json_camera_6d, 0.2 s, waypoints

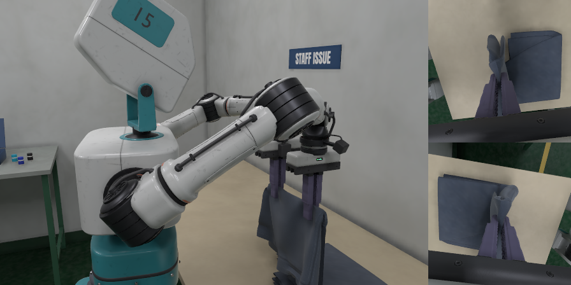R 249 184 908, 1 98 21, -94 9 -34, 8. L 189 152 1061, 1 98 21, 94 -9 34, 7. Base. Camera 1441, -2 -98 -21
{"right": {"position": [0.249, 0.184, 0.908], "rotation": [0.350, 0.193, -0.917, -0.937, 0.087, -0.339], "gripper": 0.008}, "left": {"position": [0.189, 0.152, 1.061], "rotation": [-0.352, -0.190, 0.916, 0.936, -0.086, 0.342], "gripper": 0.007}, "base": [0.000, 0.000, 0.000]}

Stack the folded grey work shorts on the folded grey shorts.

{"right": {"position": [0.251, 0.185, 0.909], "rotation": [0.352, 0.193, -0.916, -0.936, 0.088, -0.341], "gripper": 0.006}, "left": {"position": [0.191, 0.153, 1.062], "rotation": [-0.354, -0.191, 0.916, 0.935, -0.087, 0.344], "gripper": 0.006}, "base": [0.000, 0.000, 0.001]}
